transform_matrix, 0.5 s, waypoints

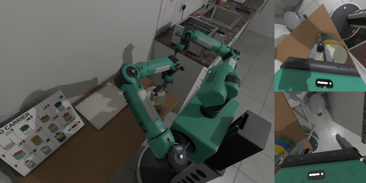R 447 -501 250, 0 0 -100, -16 -99 0, 110. L 372 -201 201, 0 1 -100, -70 71 0, 23. Base. Camera 93 538 1034, 36 -52 -78, -76 -65 8
right matrix: 0.987 -0.158 0.003 0.447 -0.158 -0.987 0.003 -0.501 0.002 -0.004 -1.000 0.250; gripper: 0.110
left matrix: -0.712 -0.702 0.000 0.372 -0.702 0.712 0.005 -0.201 -0.004 0.003 -1.000 0.201; gripper: 0.023
base: 0.000 0.000 0.000

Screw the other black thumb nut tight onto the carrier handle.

right matrix: 0.987 -0.158 0.002 0.447 -0.158 -0.987 0.003 -0.501 0.002 -0.003 -1.000 0.250
left matrix: -0.712 -0.702 0.000 0.372 -0.702 0.712 0.005 -0.200 -0.004 0.003 -1.000 0.190; gripper: 0.000
